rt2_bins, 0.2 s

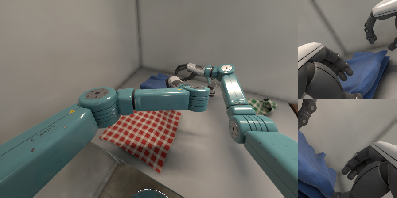R 728 -191 900, 38 52 -76, 36 67 64, 37, tips 15 21 124, 21 72 125, 4 73 125. L 598 -125 900, 47 -4 -88, -82 -40 -42, 37, tips 15 -21 124, 21 -73 125, 4 -72 125. Base. Head 0 46. Camera 201 0 1242, 70 0 -72, 0 -100 0

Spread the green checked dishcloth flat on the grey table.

0 124 122 138 124 130 126 158 128 128 128 128 128 128 128 128 128 126 126 137 128 130 128 156 128 128 128 128 128 128 128 128 128 128 128 128 128 128
